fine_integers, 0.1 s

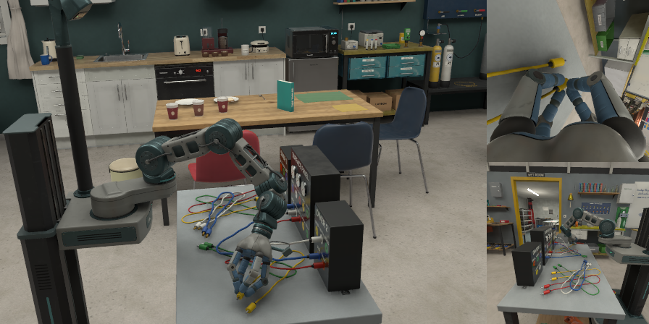R 448 -364 52, -44 -60 -67, -85 4 53, 11, tips 0 -21 157, 10 0 153, 0 9 153, -21 0 158. Base. Camera 348 -1524 862, 9 93 -35, 99 -11 -3
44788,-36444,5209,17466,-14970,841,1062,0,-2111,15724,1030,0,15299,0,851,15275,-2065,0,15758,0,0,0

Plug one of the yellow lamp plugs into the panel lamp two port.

45772,-35066,8968,18973,-13739,1214,0,0,-1104,15322,718,0,15144,0,592,15120,-508,0,15106,-6,0,3
